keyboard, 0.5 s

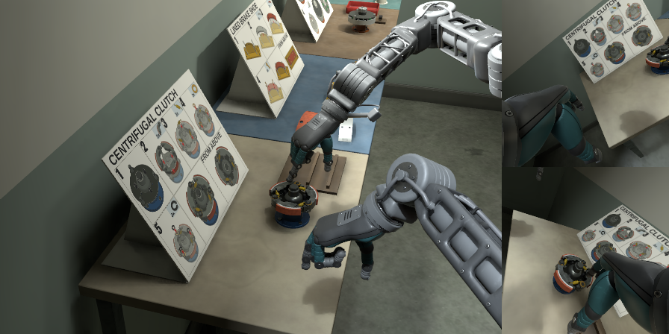R 136 713 1076, -6 100 -1, -87 -6 -49, 63, tips 15 -8 124, 15 97 126, 7 43 74, -10 40 66. L 142 642 686, 0 100 0, 97 0 -24, 56, tips 15 2 124, 15 -95 126, 6 -44 74, -10 -40 66. Base. Camera 802, 0 55 84, 100 -1 0

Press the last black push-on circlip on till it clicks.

R> d8 f5 s24 k5 e27 j4
